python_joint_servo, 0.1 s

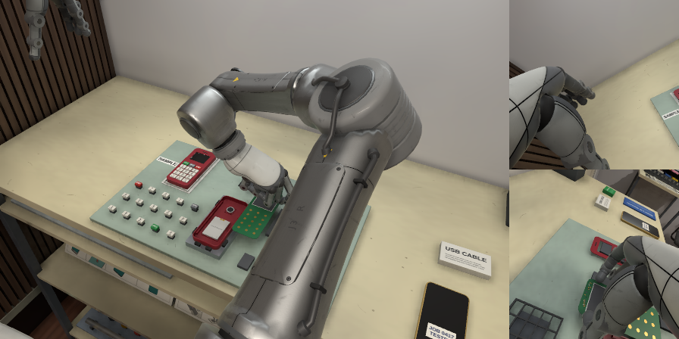R joints 112 39 -109 86 -82 98 -15, 609 -145 42, 20 -4 -98, -18 -98 0, 28, tips 15 20 122, 17 81 123, 7 48 69, -11 45 62. L joints 87 68 -34 113 83 -108 60, 595 263 323, 0 0 -100, -100 0 0, 104, tips 9 10 133, 25 -112 135, 7 -113 135, -11 -113 131. Torso joints 555. Camera 25 -299 628, 73 23 -65, 32 -95 2
right.servo_j([1.961, 0.677, -1.902, 1.509, -1.424, 1.718, -0.264])
right.gripper.move(0.028)
right.move_thumb(0.015, 0.020, 0.122)
right.move_index(0.017, 0.081, 0.123)
right.move_middle(0.007, 0.048, 0.069)
right.move_ring(-0.011, 0.045, 0.062)
left.servo_j([1.513, 1.193, -0.599, 1.980, 1.453, -1.877, 1.050])
left.gripper.move(0.104)
left.move_thumb(0.009, 0.010, 0.133)
left.move_index(0.025, -0.112, 0.135)
left.move_middle(0.007, -0.113, 0.135)
left.move_ring(-0.011, -0.113, 0.131)
torso.move(0.555)

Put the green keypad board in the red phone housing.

right.servo_j([1.969, 0.642, -1.894, 1.513, -1.399, 1.724, -0.228])
right.gripper.move(0.013)
right.move_thumb(0.015, 0.025, 0.121)
right.move_index(0.018, 0.076, 0.122)
left.servo_j([1.512, 1.193, -0.599, 1.981, 1.453, -1.877, 1.050])
